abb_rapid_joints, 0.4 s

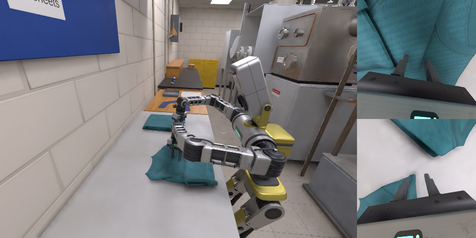R joints 100 68 -93 105 -94 93 -102, 444 -356 946, 12 -11 -99, -67 -75 0, 41. L joints 94 -1 -100 77 -83 81 -42, 432 -73 872, 0 0 -100, 88 -48 0, 43. Torso joints 354. Base. Camera 390 752 1501, 4 -91 -41, -100 -6 4
T_ROB_R: MoveAbsJ [99.5,68.1,-93.3,104.9,-94.1,92.6,-101.9], vmax, fine, tool0;
T_ROB_R: g_MoveTo 40.8;
T_ROB_L: MoveAbsJ [94.0,-0.7,-100.4,76.6,-83.5,81.0,-42.0], vmax, fine, tool0;
T_ROB_L: g_MoveTo 42.6;
Set_torso [353.9];
Set_base [0.0,0.0,0.0];

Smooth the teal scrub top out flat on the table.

T_ROB_R: MoveAbsJ [100.5,67.2,-92.4,103.3,-92.4,95.1,-98.0], vmax, fine, tool0;
T_ROB_L: MoveAbsJ [93.5,-0.8,-100.8,76.5,-83.9,80.5,-42.0], vmax, fine, tool0;
